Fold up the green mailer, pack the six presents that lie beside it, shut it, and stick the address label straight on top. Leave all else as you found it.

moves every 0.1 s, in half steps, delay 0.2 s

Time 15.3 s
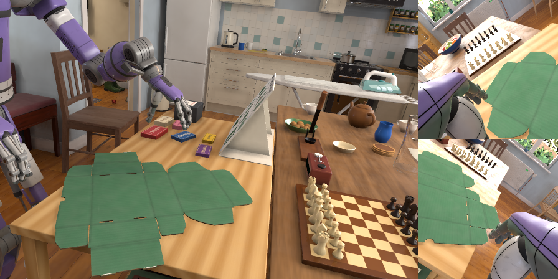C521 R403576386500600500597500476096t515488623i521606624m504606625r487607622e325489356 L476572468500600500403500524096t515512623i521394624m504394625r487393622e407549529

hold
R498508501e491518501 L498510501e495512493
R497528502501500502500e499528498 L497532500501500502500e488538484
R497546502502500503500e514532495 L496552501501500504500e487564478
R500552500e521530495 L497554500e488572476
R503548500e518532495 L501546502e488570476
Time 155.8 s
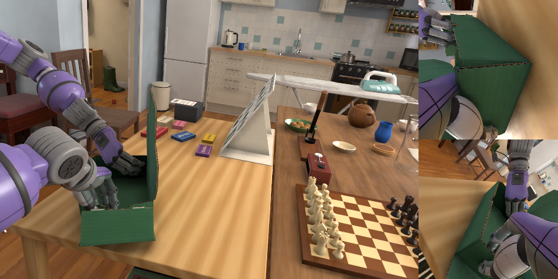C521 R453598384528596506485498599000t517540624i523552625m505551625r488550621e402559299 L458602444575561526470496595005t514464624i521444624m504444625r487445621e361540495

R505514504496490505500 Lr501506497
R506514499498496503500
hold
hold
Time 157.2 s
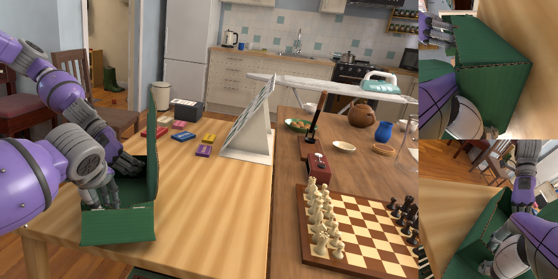C521 R454599385524597506475500597000t517540624i523552625m505551625r487550621e407558302 L458602444575561526470496595007t515465624i521443624m504443625r487445621e361540495

Rt503534481i496482491m500492496r501495498 Lt503491498i500501500
Lt504480493i500507498m501504499r500505498
L501504498t506469485i499514494m501508496r500506497
Lt506468484i499514494r501507497
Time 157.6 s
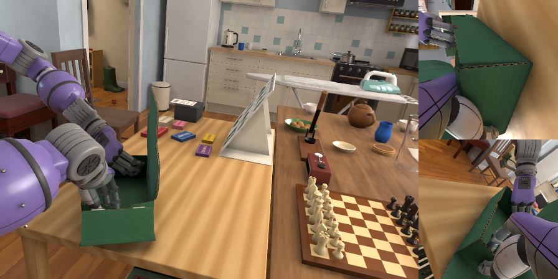C521 R454599385524597506475501597000t517540624i523552625m505551625r487550621e407558302 L458602444575561526470496595007t515465624i521443624m504443625r488444622e361540495

Lt506467484i499514494m500509497
Lr501507497
hold
Lt506467483m501508496
hold
L501504498497504498500t506469485i500512495m501507496
L498504496491514495500t505474488i500510496m501506497r501506497
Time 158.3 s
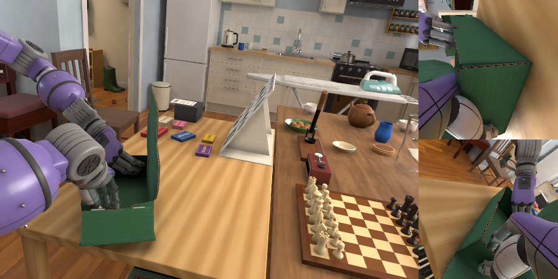C521 R454599385524597506475501597000t517540624i522552625m505551625r487550621e407558302 L458602444574561526470495595003t514464624i520445623m504445625r488445621e362540495

L495504493484524495500t505476490i500508497m500505498r501505498
Rt502534481m500493496r502494497 L494506495482526493500t504478491i500506497m500503498r500504498
L492512497486522492500t504478492i501503499m500501500r500502499
L494516498492516491500t503478492i501501499m500499500
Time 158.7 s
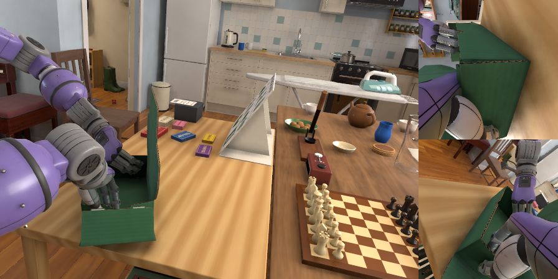C521 R454599385524597506475501597000t517540624i522552625m505551625r487550621e407558302 L458601443577562515479502598005t515466624i520447623m504447624r488447620e362538496

Rr500495497 L496522499496510492500t502478492i500502499m500502499r500499501
L496524499503502492500
L497528498507496491500m500502499
L499530494510492490500t503479493r500501500
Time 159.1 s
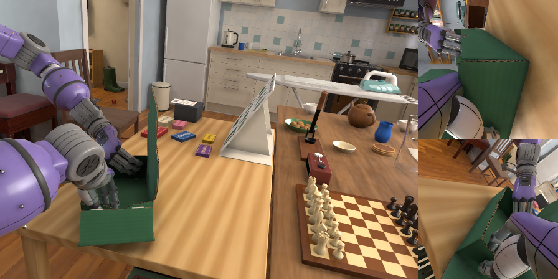C521 R453599385524597506475501597000t516540624i523553625m505552625r488550621e407558302 L458601443578562510483506598006t514469625i521447623m504447624r488447621e363535496

L501530493513490490500i500502500
L499530494512492489500t504481494
L501526496506498489500
L501516496501502493500
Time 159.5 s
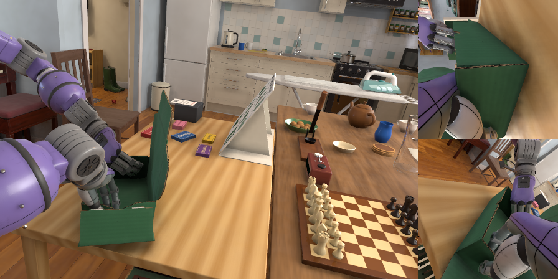C521 R453599385524597506475501597000t516541624i522552625m505552625r487551621e407558302 L457602443576561522474498597005t511467624i520447623m504446624r488446621e361540495

L501508496498504496500
L501506496499504494500
hold
Rr502494497
